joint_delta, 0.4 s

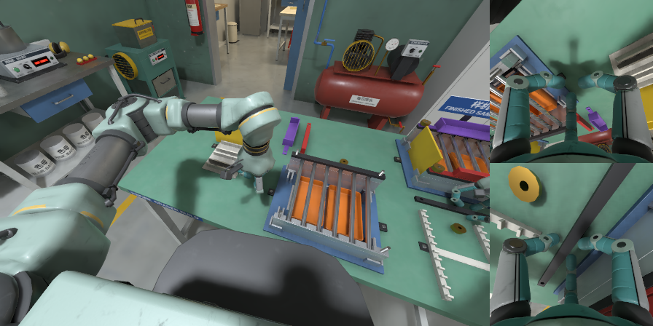R joints 79 63 -85 51 -121 99 147, 496 -617 815, 0 0 -100, 99 -17 0, 30, tips 0 -29 143, 17 10 137, -17 10 137. L joints 83 22 -80 119 -141 124 131, 420 45 901, 11 -1 -99, 18 98 1, 23, tips 0 20 133, 17 -10 132, -17 -10 132. Torso joints 302. Base. Camera 103 13 1334, 65 13 -75, 19 -98 0

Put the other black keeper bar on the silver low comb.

R491498503497504492503521t500496492i511506497m490506497 L500500500500500500500501t500500499i500500500m500500500 B500500500
